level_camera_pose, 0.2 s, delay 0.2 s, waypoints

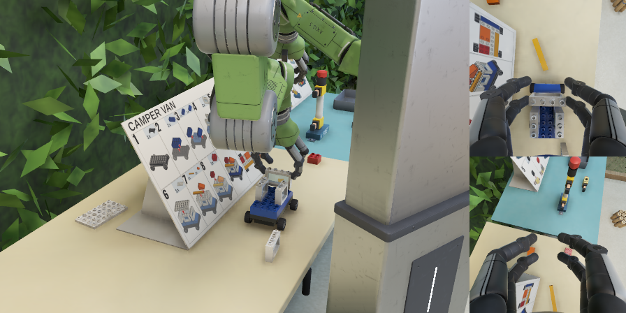R 147 369 1406, 10 82 56, 98 0 -18, 32, tips 18 -24 147, 18 24 147, -18 24 147, -18 -24 146. L 113 522 1128, 13 94 31, 92 0 -39, 51, tips 18 34 146, 18 -34 146, -18 -37 147, -18 36 147. Base. Camera 629, 0 40 92, 100 0 0
R537592602510582556598500482032t500500500i500500500m500500500r500500500 L528631532513594531592500461051t500500500i500500500m500500500r500500500 B500500500

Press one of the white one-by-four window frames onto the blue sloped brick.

R537592602511582556598500482032m500500499r500500501 L528633532513594532592501461052m500540487r500460487
